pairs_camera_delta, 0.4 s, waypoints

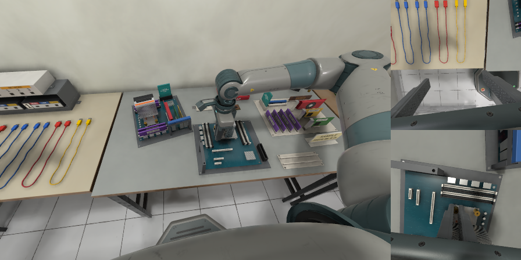R 97 25 640, -1 62 79, -10 -78 61, 11. L -556 6 317, 0 62 79, 97 -18 14, 128. Base. Head -12 52. Camera 560, 0 -62 -79

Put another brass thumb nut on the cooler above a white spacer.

R: position x=+0 y=+2 z=+2 rotation rx=-0.1 ry=+0.1 rz=+0.0 grip=+15 | L: position x=+0 y=+0 z=+0 | base forward=+0 left=+0 turn_left=+0.0
